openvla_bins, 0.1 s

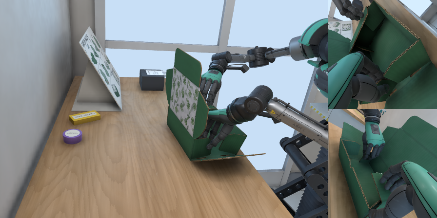R 164 -20 978, -25 97 0, -32 -8 -94, 53, tips 15 5 124, 19 77 125, 3 69 122, -12 70 122, -27 73 109. L 135 106 801, -42 86 28, 25 41 -88, 0, tips 14 -39 124, 20 -52 126, 4 -50 125, -12 -49 120, -28 -48 109. Base. Camera 454, 8 -91 -41

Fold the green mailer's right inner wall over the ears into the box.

128 128 128 128 128 128 139 128 128 128 128 128 128 128 128 128 128 128 128 128 128 128 128 128 128 128 128 128 0 128 128 128 128 128 128 128 128 128 128 128 128 128 128 128 128 128 128
